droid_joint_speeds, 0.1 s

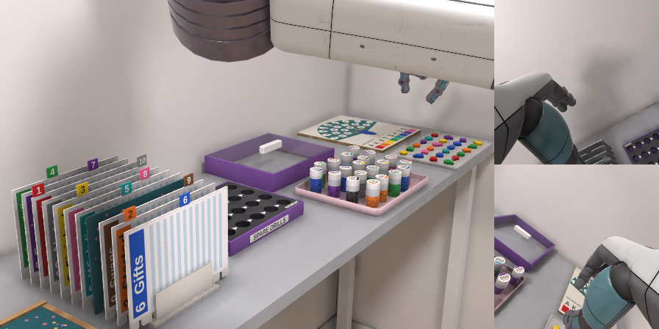R joints 74 92 -55 107 68 -32 25, 694 -581 976, 25 0 -97, 97 6 25, 24, tips 21 27 153, 23 88 155, 8 54 93. L joints 122 25 -55 85 58 -105 47, 831 66 1325, 0 0 -100, -100 0 0, 119, tips 22 14 152, 30 -130 154, 6 -130 154. Torso joints 428. Camera 145 890 1325, 54 -78 -33, -82 -57 0

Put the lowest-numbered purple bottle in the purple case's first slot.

[0.07, -0.15, 0.11, -0.10, 0.44, -0.38, -0.62, 0.80, 0.000, 0.000, 0.000, 0.000, 0.000, 0.000, 0.000, 0.000, 0.000, 0.00, 0.00, 0.00, 0.00, 0.00, 0.00, 0.00, 0.00, 0.000, 0.000, 0.000, 0.000, 0.000, 0.000, 0.000, 0.000, 0.000, 0.001]
